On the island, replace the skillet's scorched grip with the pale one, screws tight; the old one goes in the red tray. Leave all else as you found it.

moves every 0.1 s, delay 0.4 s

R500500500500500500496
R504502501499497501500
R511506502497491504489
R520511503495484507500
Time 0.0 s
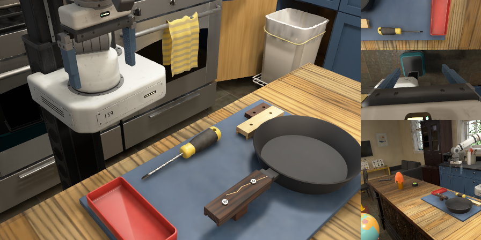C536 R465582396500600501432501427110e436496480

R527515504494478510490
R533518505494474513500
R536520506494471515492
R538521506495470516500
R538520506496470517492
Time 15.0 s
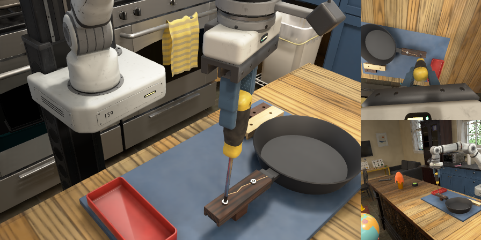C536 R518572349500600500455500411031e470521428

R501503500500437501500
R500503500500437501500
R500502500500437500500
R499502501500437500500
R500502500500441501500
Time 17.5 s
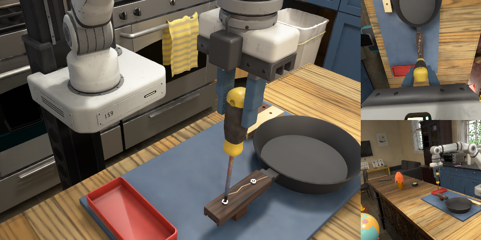C536 R519572350500600500561500421031e470521428

R499500499500562499500
R499500500500562499500
R500499500500562500500
R500499500500562500500
R500500501499562499500
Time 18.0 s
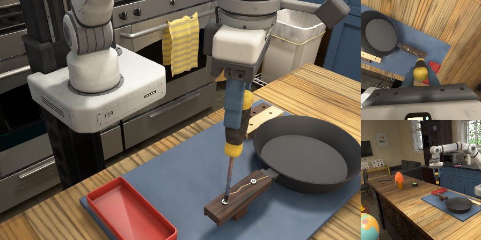C536 R519572349500600500456500410031e470521428

R499500501499562499500
R500500501499562499500
R500500500500562499500
R500499500500562499500
R500499500499562499500
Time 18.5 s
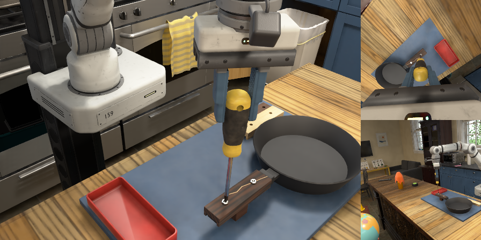C536 R518572349500600500400500499031e470521428

R500500500499558499500
R500502501499538499500
R500503500500511500500
R501504499500478500500
R501503499500452500500
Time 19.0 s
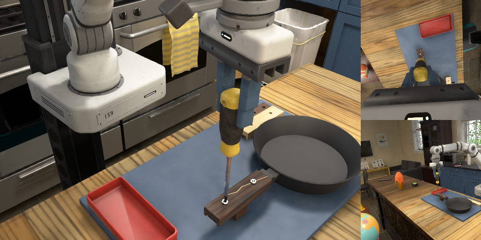C536 R518572350500600500455500589031e469521428

R500502499499440500500
R500502499500437500500
R501502498500437500500
R501502498500437500500
R501502499499437500500
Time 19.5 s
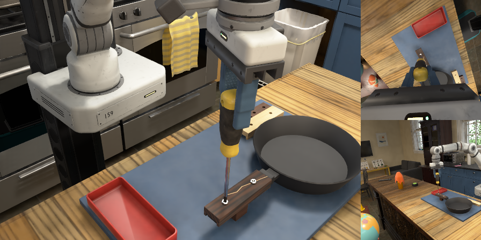C536 R518572350500600500455500589031e469521428

R501502499499437500500
R501502499500437500500
R501502499500437500500
R501502499500437500500
R501502500500437500500
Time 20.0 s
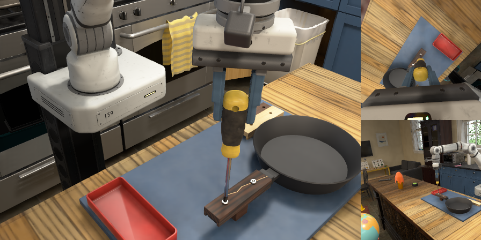C536 R518572350500600500400500500031e470521428

R502502500500437500500
R501502500500437500500
R501502500500436500500
R501502500500436500500
R501502500500437500500
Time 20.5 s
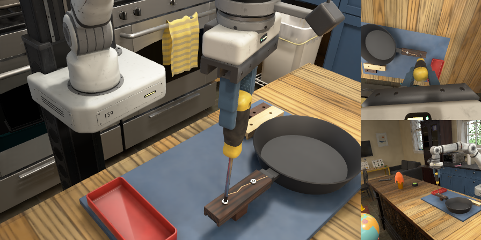C536 R518572349500600500455500411031e470521428

R501502501500437500500
R500502501500437500500
R500502501500437500500
R500502500500437500500
R500502500500441500500
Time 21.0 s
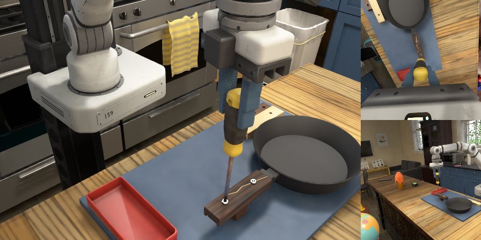C536 R519572350500600500561500420031e470521428

R500502500500461500500
hold
hold
R501502500500499500500
hold
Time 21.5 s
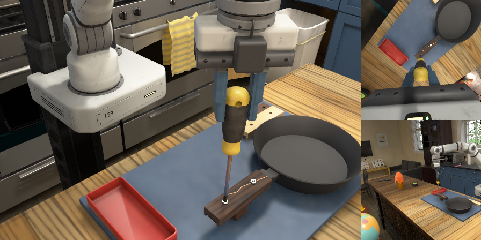C536 R519572350500600500599500517031e470521428

R500500500
R500498499500504500500
R500498499500524499500
R500498500500547499500
R500499500499559499500
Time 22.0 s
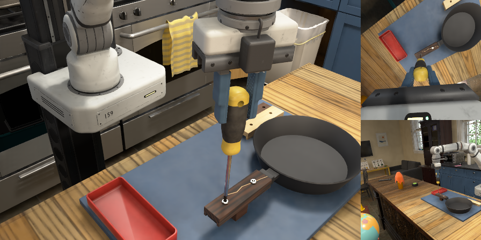C536 R519572350500600500595500530031e470521429

R501499500499562500500
R501500499500562500500
R500500499500562500500
R499500499500562499500
R500499500500562499500
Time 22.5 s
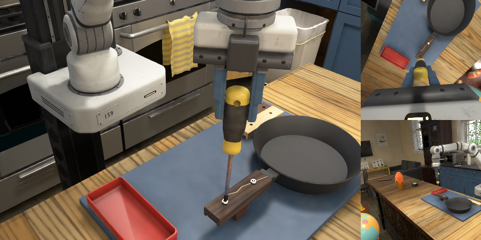C536 R519572350501600500597499476031e469521429

R500499500500562499500
R500500500500562500500
R499500500500562499500
R499500500500562499500
R499500500500562499500
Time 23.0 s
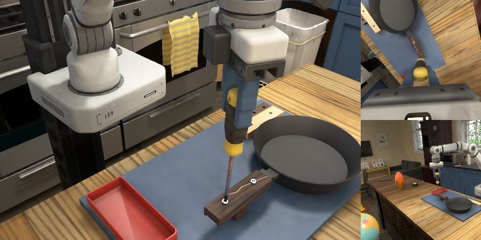C536 R519571349500600500521500402031e470521428

R500500500500562500500
R500500500500562499500
R499500500499562499500
R499500500499562499500
R500499500500562499500
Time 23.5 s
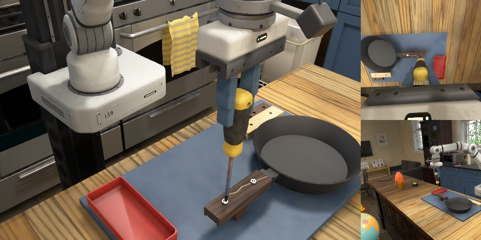C536 R518572349500600500422500437031e470521428

R500499500500562499500
R500499501499562499500
R500500501499562499500
R501500501500558499500
R500502500500538500500
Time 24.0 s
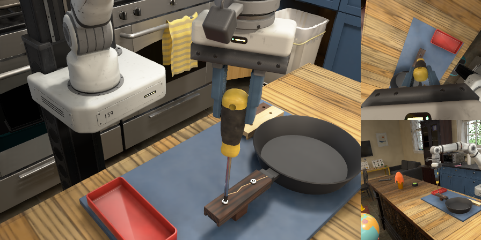C536 R518572350500600500409500542031e470521428

R500503500500511500500
R500503499499478500500
R500503499500453500500
R500502499500440500500
R500502499500437500500
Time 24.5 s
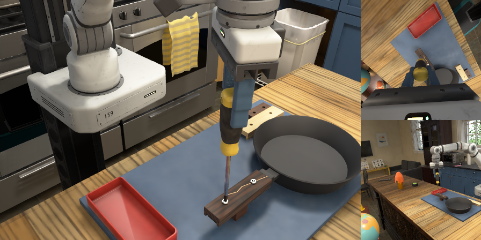C536 R518572350500600500484500599031e469521428

R501502499500437500500
R501502499500437500500
R501502499500437500500
R501502499500437500500
R501502499500436500500
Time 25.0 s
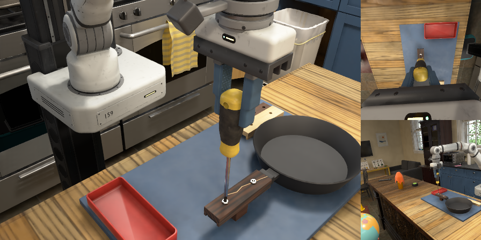C536 R518572350500600500421500562031e469521428

R501502499500436500500
R501502500500437500500
R501502500500437500500
R501502500500437500500
R501502500500437500500
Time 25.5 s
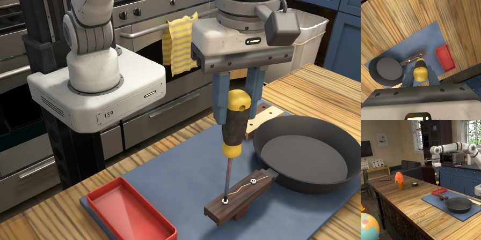C536 R518572349500600500410500457031e470521428

R501502500500437500500
R501502500500437500500
R501502500500437500500
R501502500500437500500
R501502501500436500500
